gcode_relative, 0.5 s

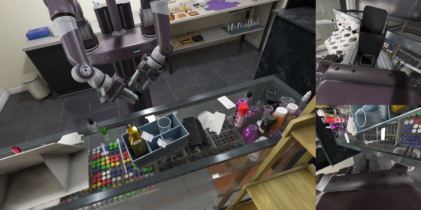R 511 -8 192, 6 65 -76, 11 -76 -64, 14. L 410 17 173, 15 -74 -65, 8 67 -74, 55. Base. Camera 1073 14 682, -70 10 -70, 24 96 -11

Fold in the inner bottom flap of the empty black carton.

T1 G91 G1 X-5.6 Y17.1 Z-25.2 A0.3 B-0.8 C1.0 S13.5
T2 G91 G1 X0.0 Y0.0 Z0.0 A0.0 B0.0 C0.0 S51.2
